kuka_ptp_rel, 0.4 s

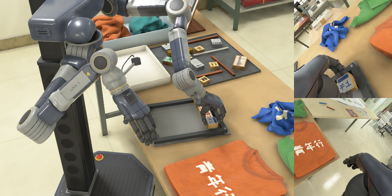R joints 107 70 -54 128 67 -103 38, 302 -440 266, 0 0 -100, 82 -57 0, 96, tips 15 -12 123, 21 106 124, 4 106 125, -13 107 122, -28 104 102. L joints -20 89 -122 60 67 -72 112, 527 -114 49, 0 0 -100, -94 -34 0, 36, tips 15 -20 124, 24 -71 125, 7 -71 125, -10 -43 56, -22 -42 51. Torso joints 555. Base. Camera 497 -1331 1063, -15 79 -60, 99 16 -4

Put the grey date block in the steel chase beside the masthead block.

R: PTP_REL {A1 0.02, A2 -0.07, A3 -0.09, A4 0.04, A5 -0.09, A6 0.04, A7 -0.01}
L: PTP_REL {A1 -0.79, A2 -0.93, A3 -1.66, A4 -1.18, A5 0.33, A6 1.51, A7 0.66}
L: GRIP(21.1)
